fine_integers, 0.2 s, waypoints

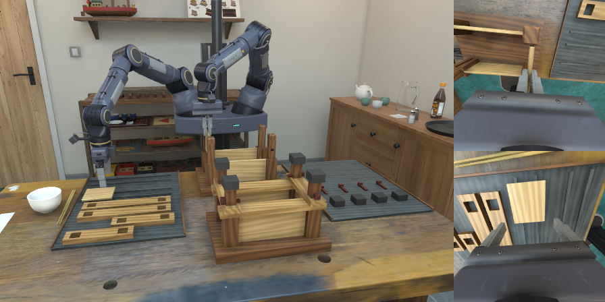R 555 -493 87, -1 0 -100, -100 -1 1, 103. L 486 -119 214, 0 0 -100, 0 -100 0, 7. Base. Camera 1673 -254 562, -93 17 -34, 18 98 0
55480,-49325,8734,22241,-22121,-139,10297,48609,-11861,21371,31413,-8,-62,697,0,0,0

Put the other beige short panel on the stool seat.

55480,-49325,7534,22233,-22166,-92,10297,48563,-11855,21485,31414,-5,-66,26,11,15,1
